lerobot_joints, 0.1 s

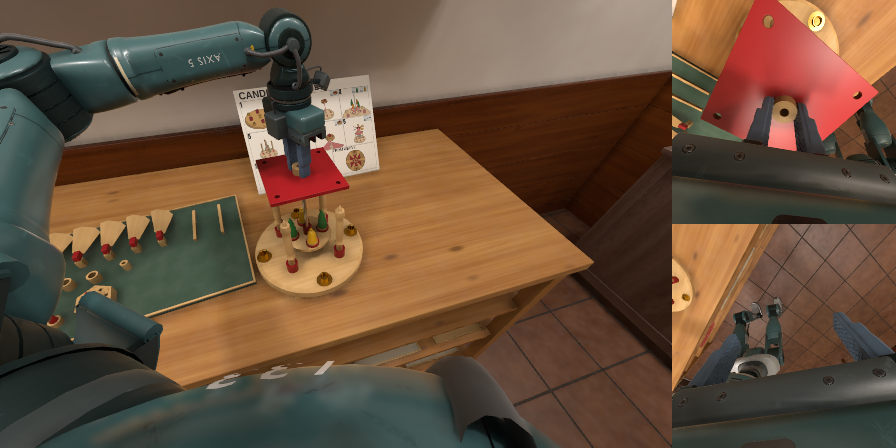R joints -16 142 42 83 -40 107 -152, 387 -286 535, 0 0 -100, 0 -100 0, 110. L joints 100 52 -93 95 -83 95 20, 483 269 257, -1 0 -100, -40 -92 0, 25. Torso joints 446. Base. Head 23 46. Camera 104 32 555, 64 27 -72, 39 -92 0
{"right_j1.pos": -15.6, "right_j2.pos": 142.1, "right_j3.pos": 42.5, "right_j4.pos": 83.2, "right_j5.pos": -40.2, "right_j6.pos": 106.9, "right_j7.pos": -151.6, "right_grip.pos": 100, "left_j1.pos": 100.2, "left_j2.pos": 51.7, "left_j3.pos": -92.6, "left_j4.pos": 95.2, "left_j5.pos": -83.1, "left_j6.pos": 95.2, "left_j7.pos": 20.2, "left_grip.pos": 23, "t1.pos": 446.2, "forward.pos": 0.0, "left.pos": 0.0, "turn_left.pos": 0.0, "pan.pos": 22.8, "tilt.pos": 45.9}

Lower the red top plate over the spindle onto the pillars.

{"right_j1.pos": -15.5, "right_j2.pos": 142.0, "right_j3.pos": 42.5, "right_j4.pos": 83.2, "right_j5.pos": -40.2, "right_j6.pos": 106.9, "right_j7.pos": -151.5, "right_grip.pos": 100, "left_j1.pos": 98.8, "left_j2.pos": 51.9, "left_j3.pos": -93.0, "left_j4.pos": 96.2, "left_j5.pos": -84.1, "left_j6.pos": 93.6, "left_j7.pos": 20.8, "left_grip.pos": 15, "t1.pos": 446.2, "forward.pos": 0.0, "left.pos": 0.0, "turn_left.pos": 0.0, "pan.pos": 22.7, "tilt.pos": 45.8}
